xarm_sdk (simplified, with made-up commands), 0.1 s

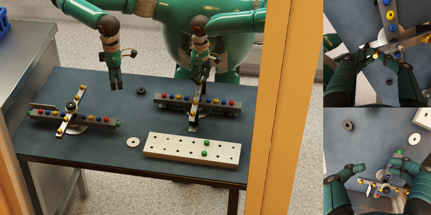R 459 -263 152, 0 0 -100, 94 34 0, 47, tips 0 -33 129, 12 32 131, -12 31 131. L 338 17 98, 0 0 -100, 92 -39 0, 6, tips 0 11 144, 12 -12 146, -12 -13 146. Base. Camera 1830 212 1303, -73 -17 -66, -19 98 -4
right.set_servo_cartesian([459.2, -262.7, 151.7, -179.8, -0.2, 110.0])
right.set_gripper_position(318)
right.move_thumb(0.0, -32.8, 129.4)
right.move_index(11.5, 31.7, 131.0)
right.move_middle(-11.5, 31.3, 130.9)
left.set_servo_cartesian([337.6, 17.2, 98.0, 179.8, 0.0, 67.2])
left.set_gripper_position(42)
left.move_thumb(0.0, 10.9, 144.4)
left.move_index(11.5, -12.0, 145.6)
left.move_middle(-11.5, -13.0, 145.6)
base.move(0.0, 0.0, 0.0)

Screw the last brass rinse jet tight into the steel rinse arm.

right.set_servo_cartesian([459.1, -262.7, 151.6, -179.8, -0.2, 110.0])
right.set_gripper_position(319)
right.move_thumb(0.0, -32.2, 129.5)
right.move_index(11.5, 31.9, 130.8)
right.move_middle(-11.5, 31.7, 130.7)
left.set_servo_cartesian([336.4, 16.3, 99.0, 179.8, 0.0, 41.2])
left.set_gripper_position(0)
left.move_thumb(0.0, -3.8, 137.3)
left.move_index(11.5, 1.0, 140.6)
left.move_middle(-11.5, -1.0, 141.6)
